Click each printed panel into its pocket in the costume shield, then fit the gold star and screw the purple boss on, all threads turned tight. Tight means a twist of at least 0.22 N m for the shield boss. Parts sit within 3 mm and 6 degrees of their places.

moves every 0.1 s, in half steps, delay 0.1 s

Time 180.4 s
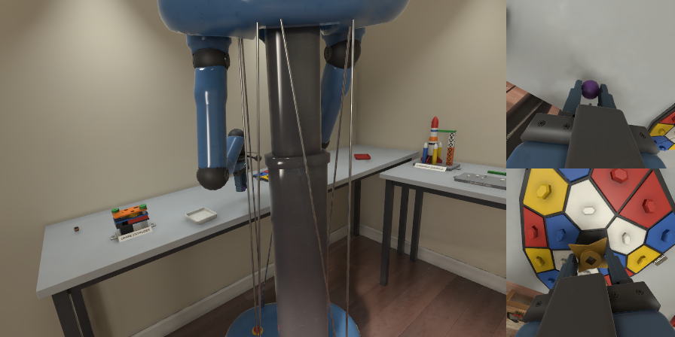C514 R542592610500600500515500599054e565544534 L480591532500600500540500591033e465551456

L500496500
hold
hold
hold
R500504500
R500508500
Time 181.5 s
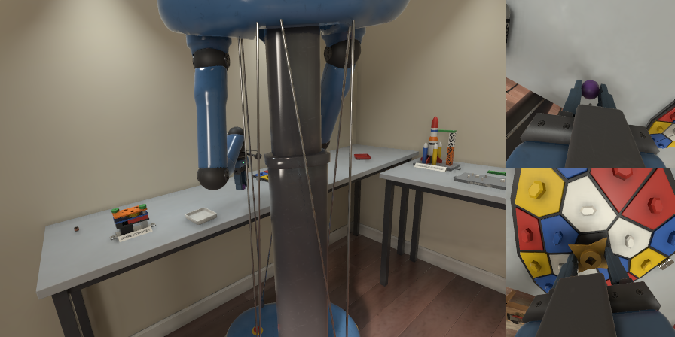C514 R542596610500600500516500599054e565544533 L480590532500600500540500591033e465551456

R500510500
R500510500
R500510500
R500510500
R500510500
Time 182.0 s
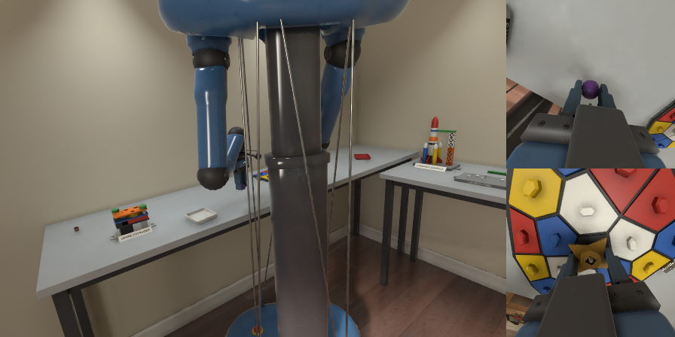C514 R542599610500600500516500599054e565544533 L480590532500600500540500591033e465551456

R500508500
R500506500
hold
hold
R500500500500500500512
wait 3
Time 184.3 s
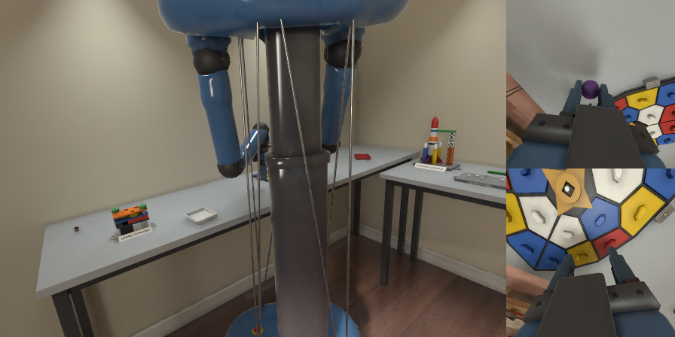C514 R574590609500600500516500599066e577546530 L509590569499600499484500599033e480551502

R583500497 L578498600501456499500
R586500497 L578500600501456499500
R586500497 L578500597501454499500
R581498497 L577498596501456499500
R569498497 L566498581503464500500
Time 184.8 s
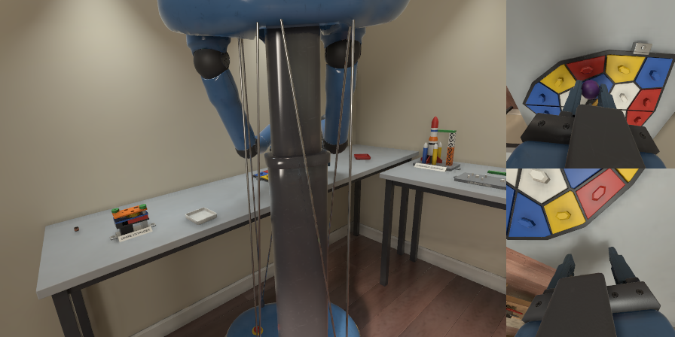C514 R598590608500600500516500599066e585546531 L531590596500600499444501583033e496536529

R555500496 L550500566503470500500
R537500498 L532502544501480499500
R520498500 L520502526501488499500
R508498500 L507506510
L500508503
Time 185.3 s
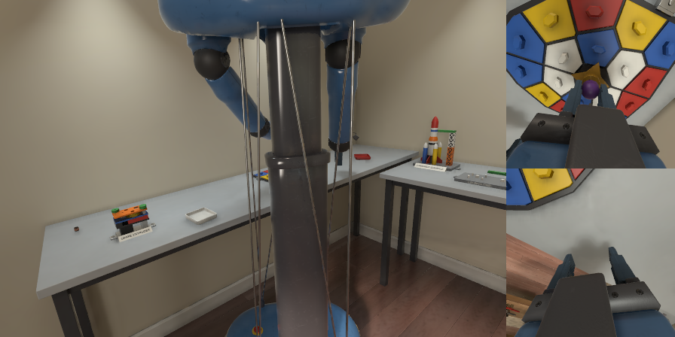C514 R609590608500600500516500599066e588545532 L542591610499600500428500569033e504523541

L497508500
hold
hold
hold
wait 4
L500504497
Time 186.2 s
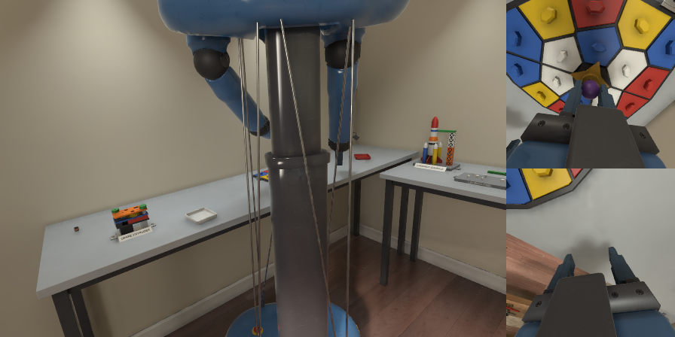C514 R609590608500600500516500599066e588545532 L542592610500600500428500569033e503523541

L499508496
L499508499
L500506500
L500504500
L500504500
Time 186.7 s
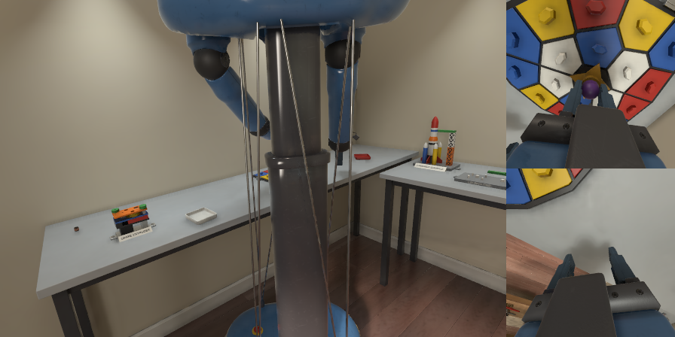C514 R609590608500600500516500599066e588545532 L542594610500600500428500569033e503523541

L499506499
hold
L499502499
hold
hold
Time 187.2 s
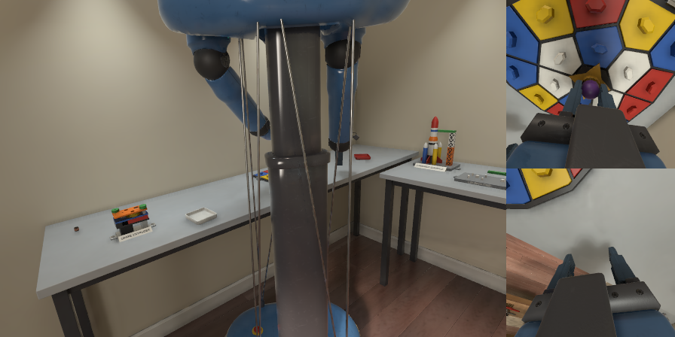C514 R609590608500600500516500599066e588545532 L542595610500600500428500569033e503523541

hold
L500500497500546500500
L500500497500592500500
L500500497500606500500
L500500497500608500500
L500500497500608500500
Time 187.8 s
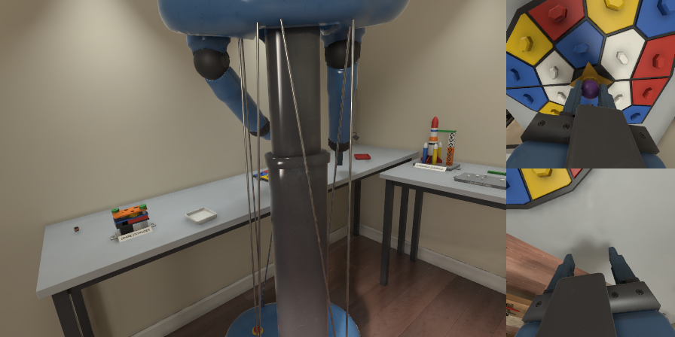C514 R609590608500600500516500599066e588545532 L542595610500600500495500600033e503523540

L499500496500608500500
L499500496500608500500
L499500496500608500500
L499500496500608500500
L499500496500608500500
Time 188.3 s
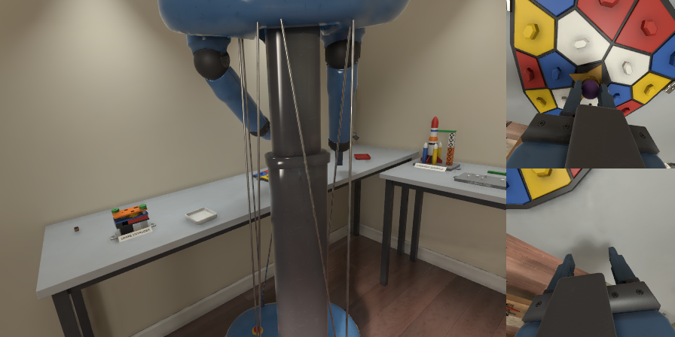C514 R609590608500600500516500599066e588545532 L542595610500600500577500564033e503523541

L499500496500608500500
L499500496500608500500
L499500496500608500500
L497500494500608500500
L497500494500608500500
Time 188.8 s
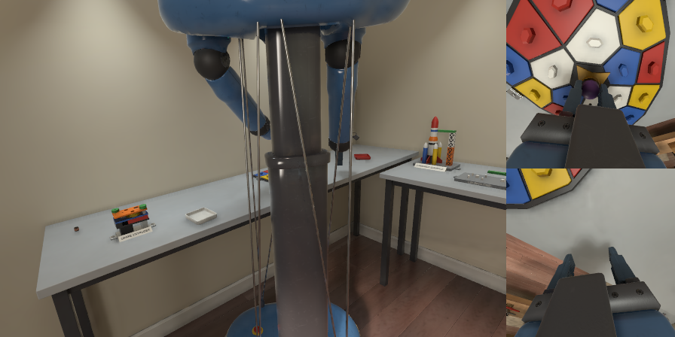C514 R609590608500600500516500599066e588545532 L542595610500600500595500468033e503523541

L497502494500608500500
L497502494500608500500
L497502494500608500500
L496502496500608500500
L496502496501608501500
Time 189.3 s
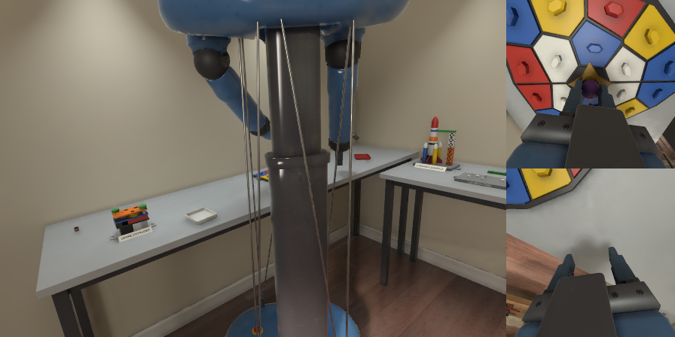C514 R609590608500600500516500599066e588545532 L542595610500600500511500401033e503523541

L496502496501606501500
L496502496500608500500
L497502497501608501500
L497502497501608501500
L497502497500608500500
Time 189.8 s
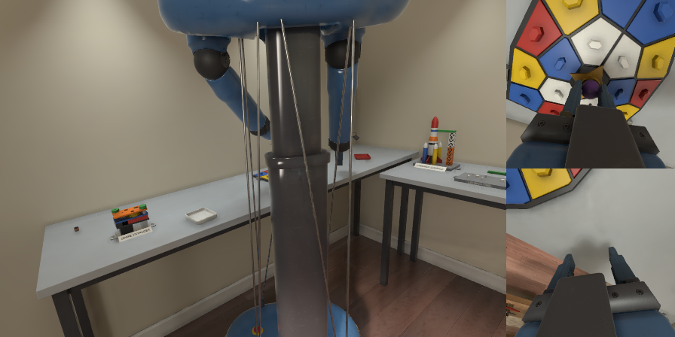C514 R609590608500600500516500599066e588545532 L542595610500600500428500431033e504523541

L497502497500608500500
L497502497500608500500
L497502497500600500500
L497502497500562500500
L497502497500522500500
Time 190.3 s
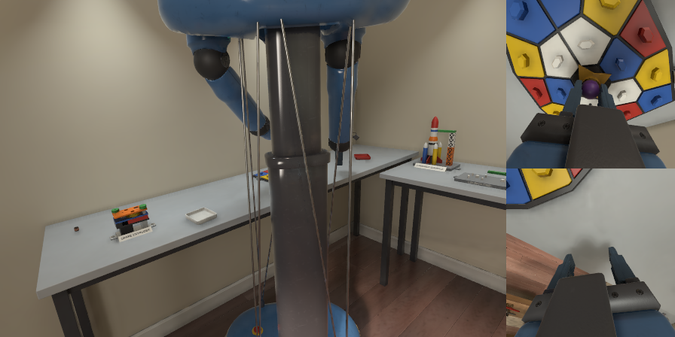C514 R609590608500600500516500599066e588545532 L542595610500600500402500520033e504523541

hold
hold
L499498499500500500500
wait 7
L499498499500500500510
hold
hold
hold
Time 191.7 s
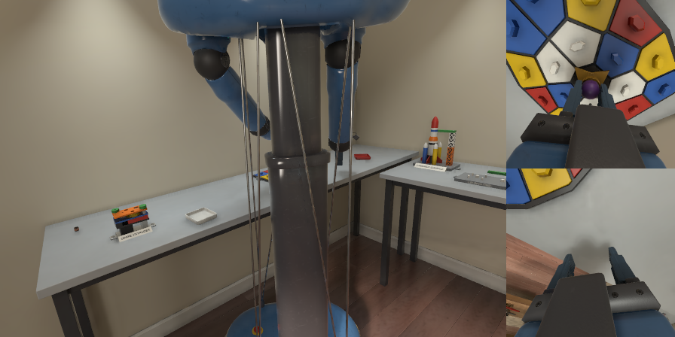C514 R609590608500600500516500599066e588545532 L542595610499600500403499524033e504523541

hold
hold
hold
L501500501500470500500
L500502500501426499500
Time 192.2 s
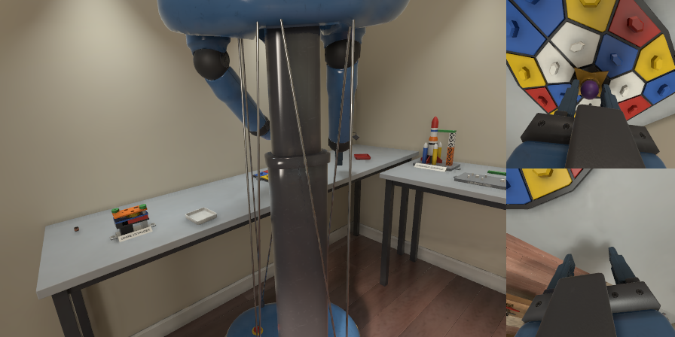C514 R609590608500600500516500599066e588545532 L541595610499600500402499521043e504523541

L499502499501400499500
L499500499499394499500
L500498500499392499500
L500498500500392500500
L501500499500394500500
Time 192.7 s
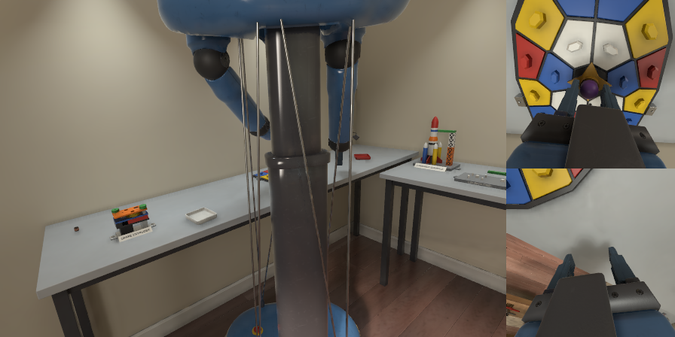C514 R609590608500600500516500599066e588545532 L541595610500600500426500433043e503523541

L501500499500392500500
L500500500500392500500
L500498500500392500500
L500498500500392500500
L499500499500394500500
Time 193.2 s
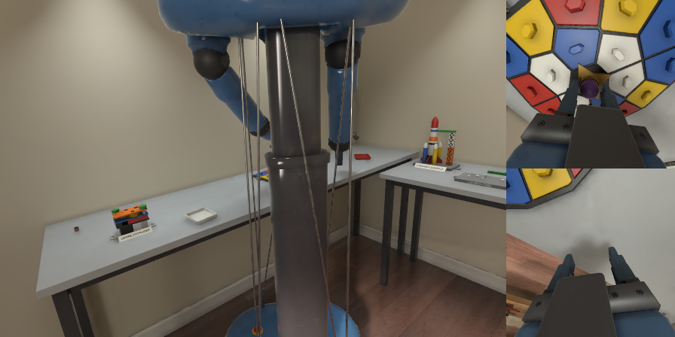C514 R609590608500600500516500599066e588545532 L542595610500600500520500402043e503523540

L499500499500394500500
L500500500499392499500
L500498500499392499500
L500498500500392500500
L500500500500394500500
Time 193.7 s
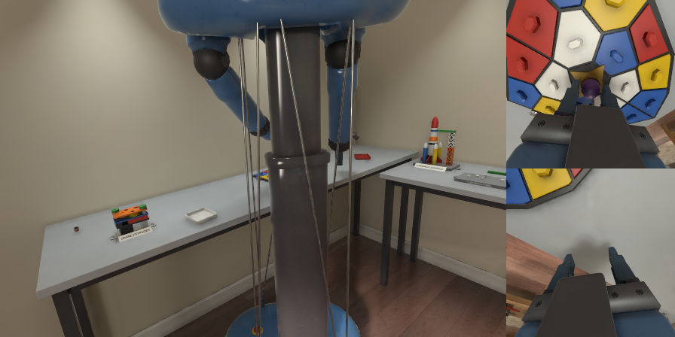C514 R609590608500600500516500599066e588545532 L541595610500600500594500466043e503523541

L500500500500394500500
L500500500500392500500
L501500499500392500500
L500498500500394500500
L499498499500394500500
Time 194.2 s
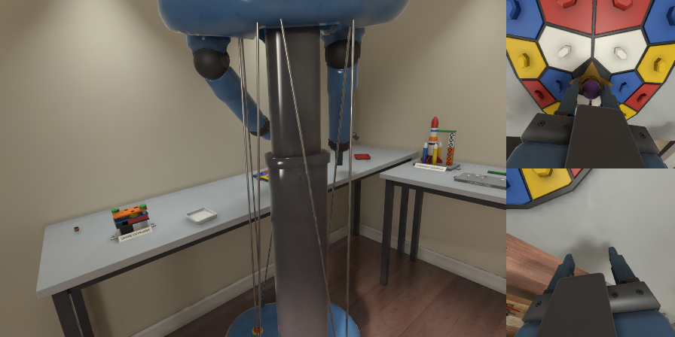C514 R609590608500600500516500599066e588545532 L542595610500600500578500563043e504523541

L499500499500392500500
L500500500500392500500
L500498500500394500500
L500500500500392500500
L500500500500392500500
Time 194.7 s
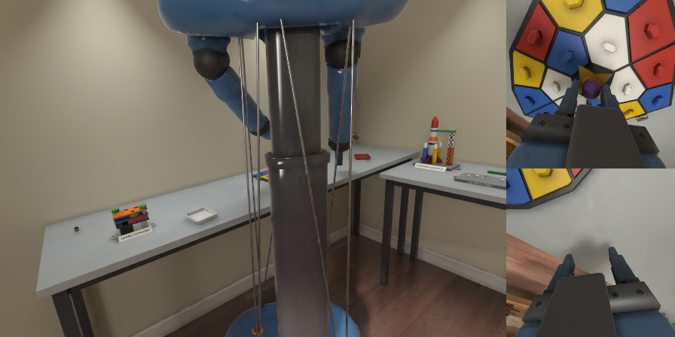C514 R609590608500600500516500599066e588545532 L541595610500600500476500597043e504523541

L500498500501394499500
L500500500500422500500
L499500499500466500500
L500498500500492500500
hold
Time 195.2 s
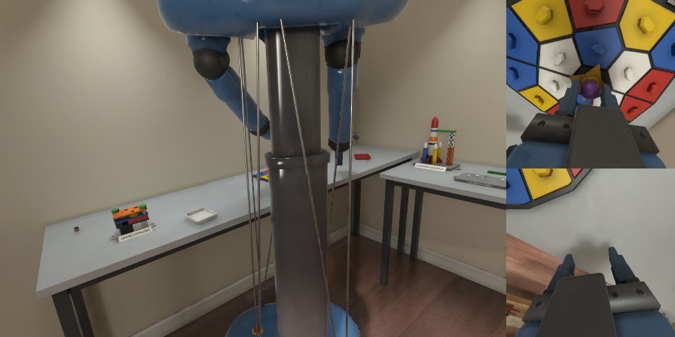C514 R609590608500600500516500599066e588545532 L541595610500600500428500569043e503523541

L501498499500500500460
L501500499500500500460
L500500500500500500460
hold
hold
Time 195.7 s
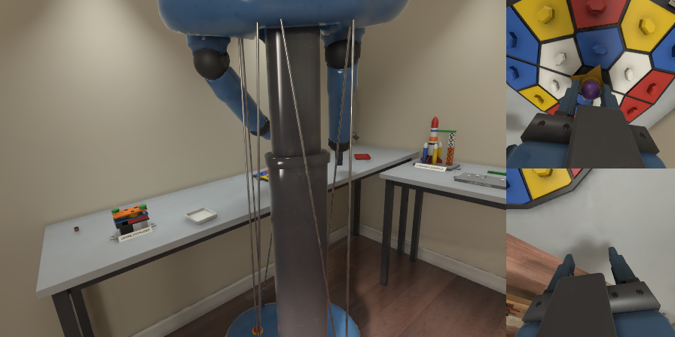C514 R609590608500600500516500599066e588545532 L542595610500600500428500569043e503523541

L499500499500500500461
hold
L499500499500530500500
L500500500500574500500
L501500499500600500500
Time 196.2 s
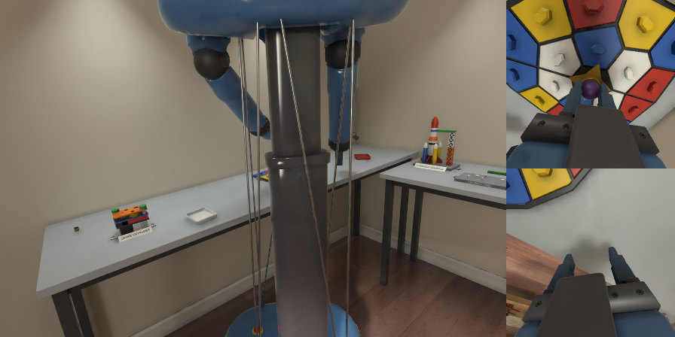C514 R609590608500600500516500599066e588545532 L541595610500600500441500581033e503523541

L500500497500606500500
L500500497500606500500
L500500497500606500500
L501500496500608500500
L501500496500608500500
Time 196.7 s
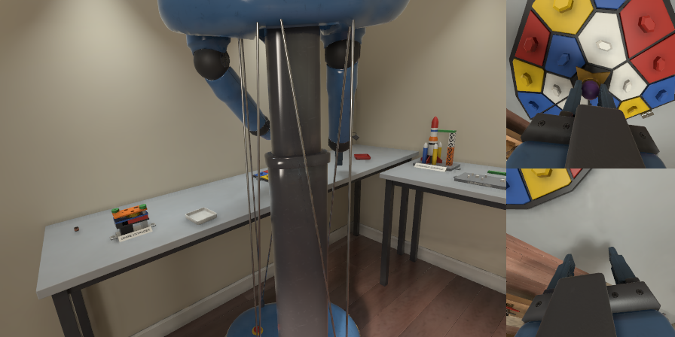C514 R609590608500600500516500599066e588545532 L541595610500600500537500593033e504522541

L500500494500608500500
L500500494500608500500
L500500494500608500500
L500500494500608500500
L499500493500608500500
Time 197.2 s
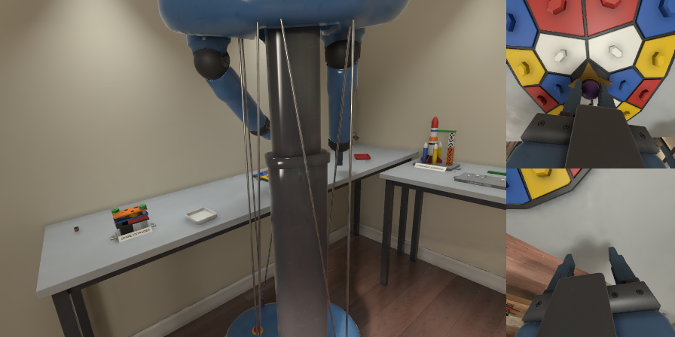C514 R609590608500600500516500599066e588545532 L542595610500600500599500517033e504522541

L499500493500608500500
L499500493499608499500
L497500494499608501500
L496500493499608501500
L496500493499606501500
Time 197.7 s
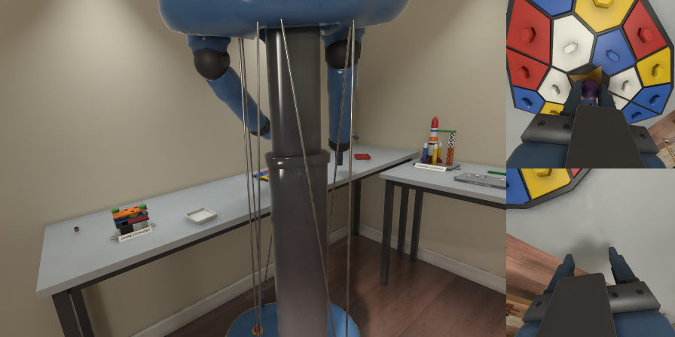C514 R609590608500600500516500599066e588545532 L542595610500600501565500424033e504523541

L494500494499606501500
L496500496499608501500
L496500496499608501500
L496500496500608500500
L494500497501608501500
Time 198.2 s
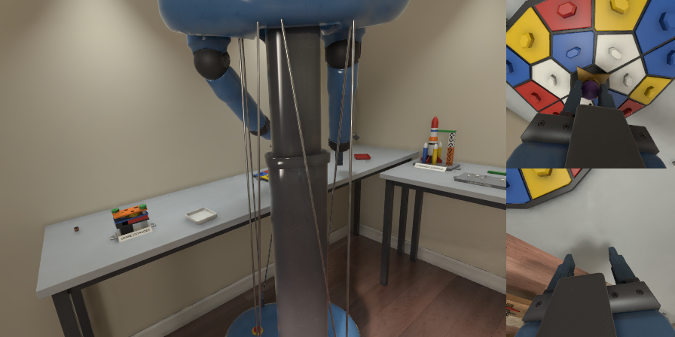C514 R609590608500600500516500599066e588545532 L542596610501600500468500405033e503523541

L494500497501608501500
L496500499501606501500
L496500499501606501500
R499498499 L496500499501608501500
L497500500501608501500
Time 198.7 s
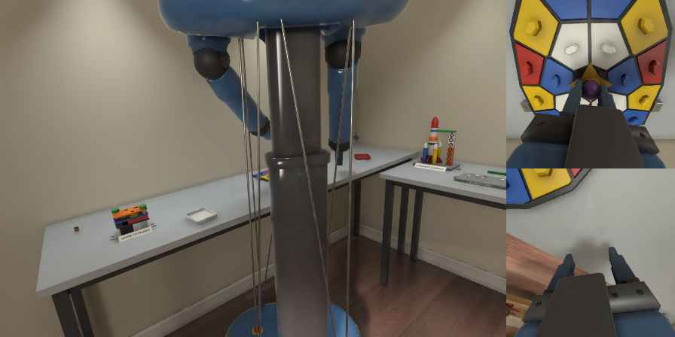C514 R609590608500600500516500599066e588545532 L542596610500600500403500478033e503523541

L497500500500578500500
L497500500500534500500
hold
hold
L499500499501500501510
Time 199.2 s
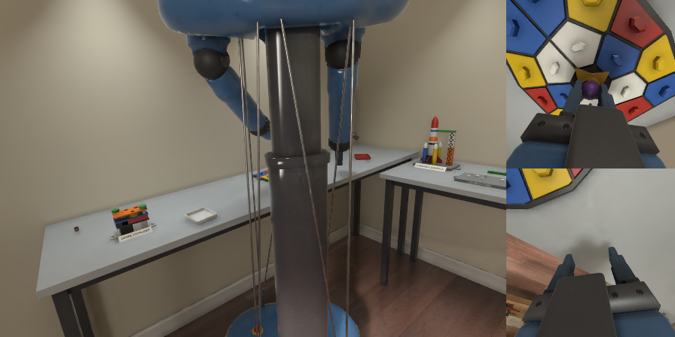C514 R609590608500600500516500599066e588545532 L542596610500600500403500524033e503523541

hold
L499500499500500500500
hold
L500498500500490500500
L501498501500450500500
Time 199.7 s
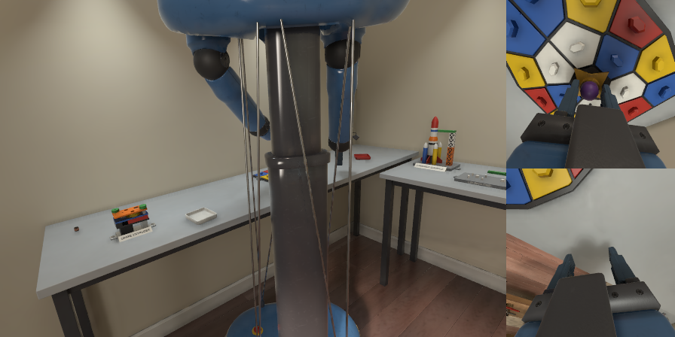C514 R609590608500600500516500599066e588545532 L541596609500600500403500523043e503523541

L501498501500410500500
L500500500500396500500
L499500499500394500500
L499500499500392500500
L500498500500392500500
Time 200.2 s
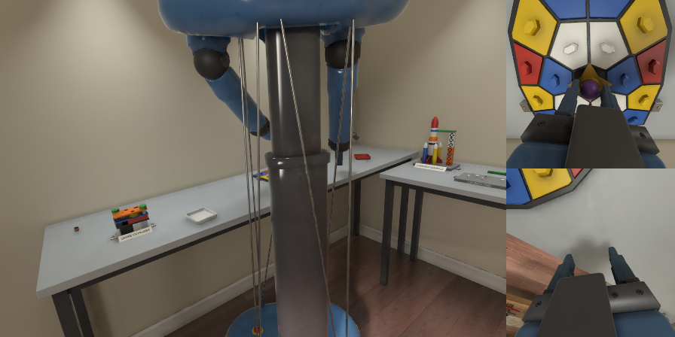C514 R609590608500600500516500599066e588545532 L541596610500600500419500441043e503523540

L500498500500392500500
L500498500500392500500
L501500499499394501500
L501500499500394500500
L500500500500392500500
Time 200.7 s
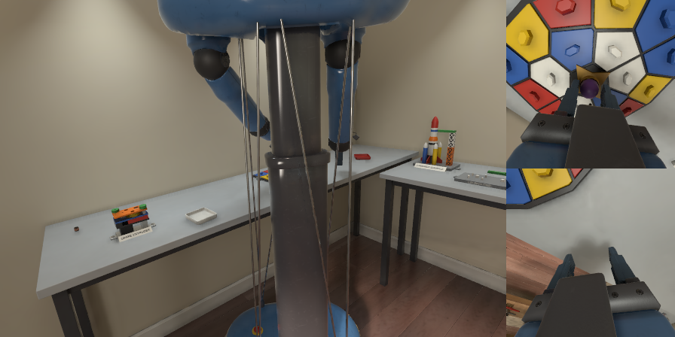C514 R609590608500600500516500599066e588545532 L542596610500600500509500400043e503523540

L499500499500392500500
L500498500500394500500
L500500500500392500500
L500498500500392500500
L500500500500392500500
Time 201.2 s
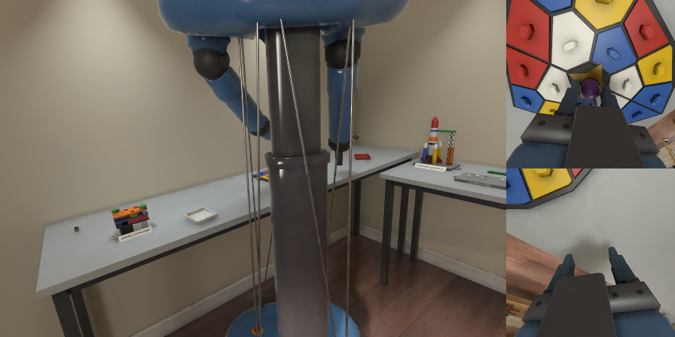C514 R609590608500600500516500599066e588545532 L542596610500600500590500457043e504523541

L500500500500394500500
L500498500500394500500
L499500499501392499500
L499500499501392499500
L499500499499392499500
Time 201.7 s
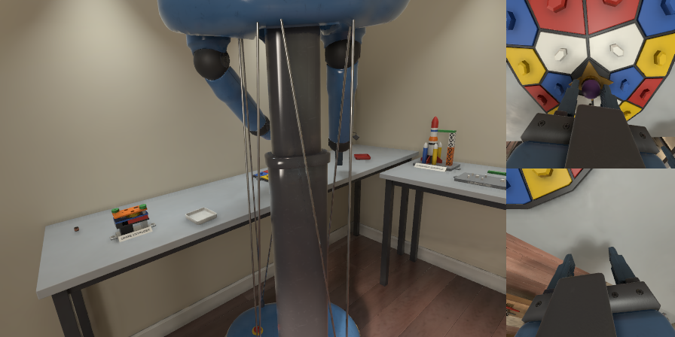C514 R609590608500600500516500599066e588545532 L541596609500600500584500555043e503523540

L500498500500392500500
L500498500500394500500
L501500499500394500500
L500500500500392500500
L500498500500392500500
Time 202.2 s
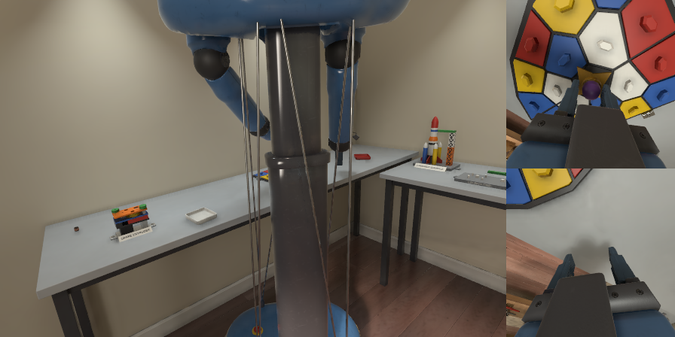C514 R609590608500600500516500599066e588545532 L541596609500600500497500600043e503523541

L500498500500394500500
L500500500500404500500
L500500500500442500500
hold
hold
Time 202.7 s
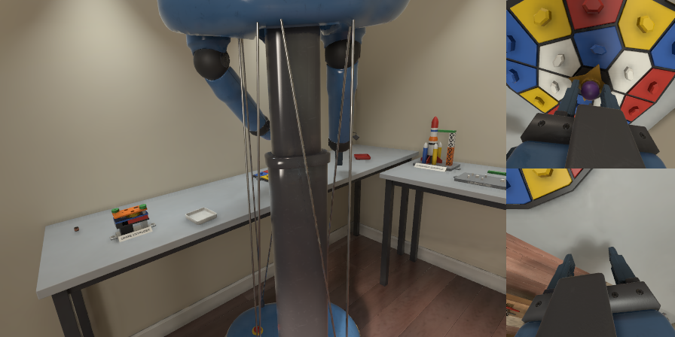C514 R609590608500600500516500599066e588545532 L541596610500600500428500569043e503523541

L500500500500500500460
L500500500500500500460
L500500500500500500460
hold
L499498499500500500467
hold
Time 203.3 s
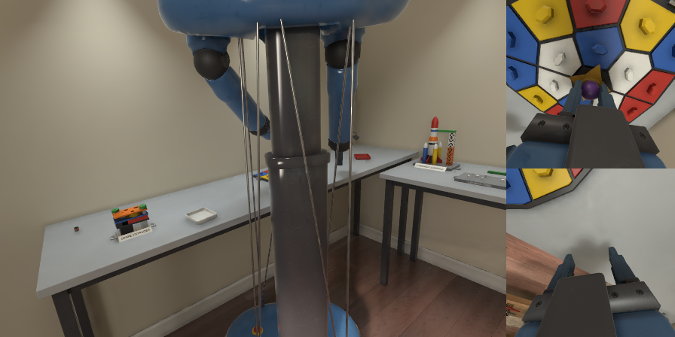C514 R609590608500600500516500599066e588545532 L542596610500600500428500569033e503523541

hold
L500498497500528500500
L500498497500574500500
L500500497500600500500
L500500497500606500500
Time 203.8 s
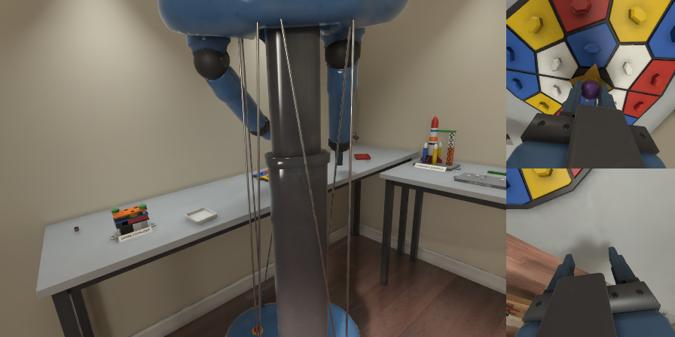C514 R609590608500600500516500599066e588545532 L541596610500600500457500590033e503523541

L500500497500608500500
L500500497500610500500
L500500497500610500500
L501500496500608500500
L500500494500608500500
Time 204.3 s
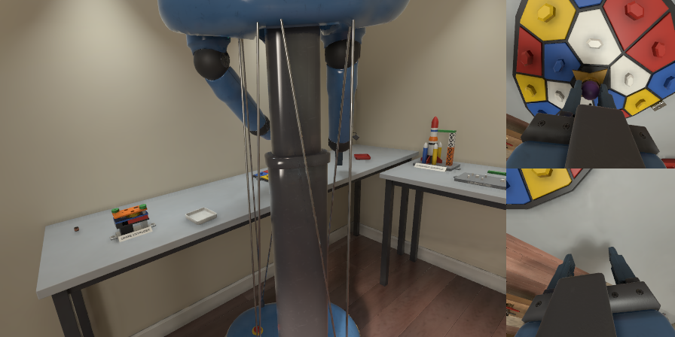C514 R609590608500600500516500599066e588545532 L541596610500600500555500584033e504522541

L500500494500610500500
L500500494500610500500
L500500494500608500500
L499500493500608500500
L499500493500610500500
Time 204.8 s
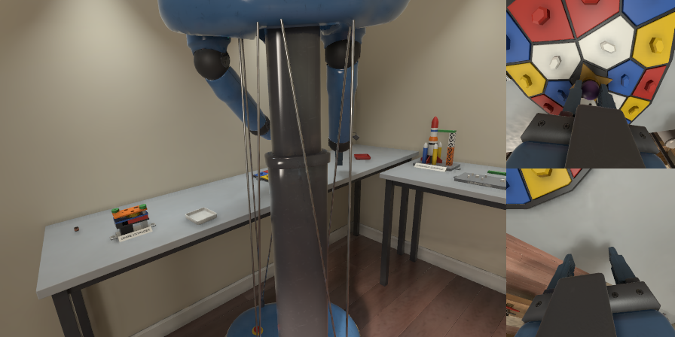C514 R609590608500600500516500599066e588545532 L542596610500600500600500497033e504523541

L497500494499610499500
L497500494499608501500
L497500494499608501500
L497500494499608501500
L494500494499608501500
